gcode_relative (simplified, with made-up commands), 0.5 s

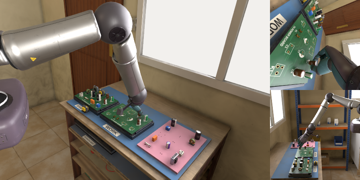R 634 169 872, 53 4 -85, -8 100 -1, 5, tips 15 32 124, 16 60 126, 7 45 63, -10 43 56, -22 42 51. Camera 215 -527 1407, 43 78 -45, 89 -46 6

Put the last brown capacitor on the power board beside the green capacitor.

G91 G1 X0.5 Y1.3 Z-4.1 A0.0 B0.0 C0.0 S0.0
